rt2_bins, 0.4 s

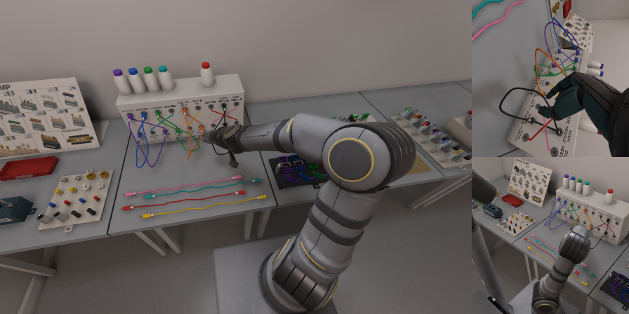R 527 124 153, 63 -29 -72, 40 91 -2, 11, tips 13 23 104, 13 56 105, 6 37 63. Base. Head -10 51. Camera 14 146 675, 62 -11 -78, -17 -98 0

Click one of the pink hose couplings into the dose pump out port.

0 86 116 99 126 131 45 222 128 128 128 128 128 128 128 128 128 128 128 128 128 128
